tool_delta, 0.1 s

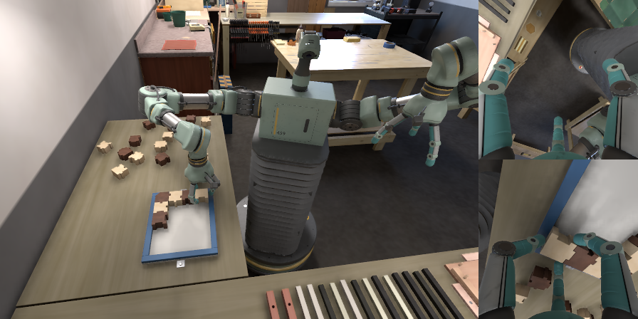R -118 662 597, -1 100 1, -99 -1 -14, 54, tips 0 -32 146, 31 19 147, -31 19 146. L 490 412 575, 0 100 0, -98 0 21, 142, tips 0 82 147, 71 -41 147, -71 -41 147. Base. Camera 703, 2 64 76, 100 -3 0

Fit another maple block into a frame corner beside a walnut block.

R500500490500500500508t500494500i504502500m497501500 L500500500500500500500 B500500500
